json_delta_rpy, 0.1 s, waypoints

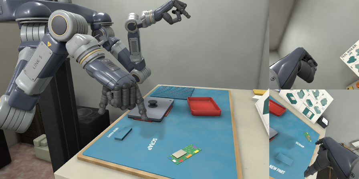R 476 -347 958, 0 0 -100, 100 0 0, 72, tips 15 -12 123, 15 105 124, 7 44 75, -10 40 66, -21 39 59. L 551 128 1202, 86 29 -42, -46 9 -88, 0, tips 21 -44 80, 17 -48 125, 6 -44 75, -10 -40 66, -22 -39 60. Base. Camera 683 -716 1140, -40 87 -28, 91 40 -5

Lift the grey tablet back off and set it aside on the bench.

{"right": {"position": {"x": 0.0, "y": -0.2, "z": -0.4}, "rotation": {"roll": -0.1, "pitch": -0.1, "yaw": 0.0}, "thumb": {"thumb_x": -0.2, "thumb_y": 0.3, "thumb_z": 0.1}, "index": {"index_x": 0.4, "index_y": 0.2, "index_z": 0.5}, "middle": {"middle_x": 0.0, "middle_y": 0.0, "middle_z": -0.1}, "ring": {"ring_x": 0.0, "ring_y": 0.0, "ring_z": -0.2}, "little": {"little_x": 0.2, "little_y": 0.0, "little_z": -0.1}}, "left": {"position": {"x": -13.5, "y": -32.3, "z": -20.2}, "rotation": {"roll": 6.1, "pitch": -2.2, "yaw": -6.6}, "thumb": {"thumb_x": -0.1, "thumb_y": 0.1, "thumb_z": 0.0}, "index": {"index_x": -0.2, "index_y": 0.0, "index_z": 0.3}, "middle": {"middle_x": 0.0, "middle_y": 0.9, "middle_z": 0.7}, "ring": {"ring_x": -0.1, "ring_y": -0.2, "ring_z": 0.6}, "little": {"little_x": 0.0, "little_y": -0.1, "little_z": 0.0}}, "base": {"forward": 0.3, "left": -0.3, "turn_left": 0.0}}
